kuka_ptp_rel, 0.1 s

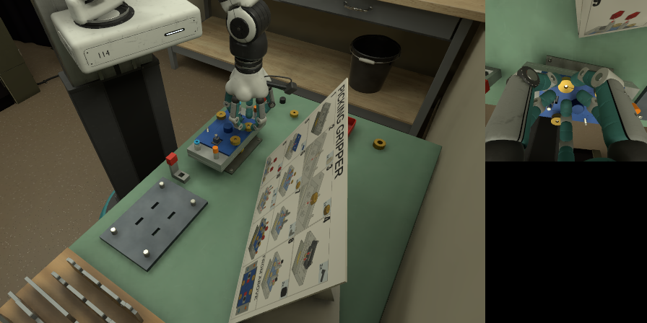R joints -28 25 129 1 27 137, 413 187 98, -1 0 -100, -35 -94 0, 32, tips 0 -24 146, 23 -7 146, 14 19 147, -14 19 146, -22 -7 147. Torso joints 775. Base. Camera 938 -186 636, -57 38 -73, 57 82 -2

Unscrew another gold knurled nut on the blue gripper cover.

PTP_REL {A1 0.01, A2 0.70, A3 -0.15, A4 0.01, A5 -0.56, A6 -0.02}
GRIP(32.4)
